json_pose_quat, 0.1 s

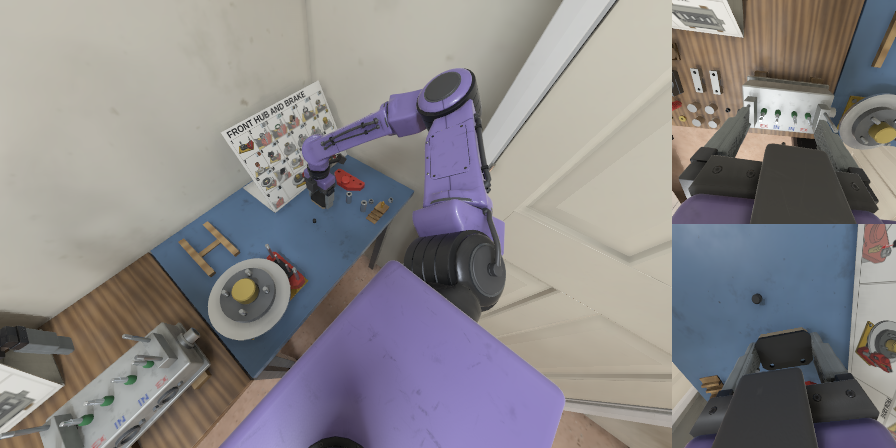R 498 -385 50, 1 0 -100, 100 4 1, 71. L 448 286 244, 0 0 -100, 0 -100 0, 94. Base. Head -46 56. Camera 100 -52 660, 39 -40 -83, -72 -70 0
{"right": {"position": [0.498, -0.385, 0.050], "rotation": [0.000, 0.692, 0.722, 0.004], "gripper": 0.071}, "left": {"position": [0.448, 0.286, 0.244], "rotation": [0.000, -1.000, 0.001, 0.001], "gripper": 0.094}, "base": [0.000, 0.000, 0.000], "head": [-0.800, 0.982]}

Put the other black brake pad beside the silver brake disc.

{"right": {"position": [0.475, -0.329, 0.078], "rotation": [0.000, 0.689, 0.725, -0.001], "gripper": 0.061}, "base": [0.000, 0.000, -0.001], "head": [-0.798, 0.981]}
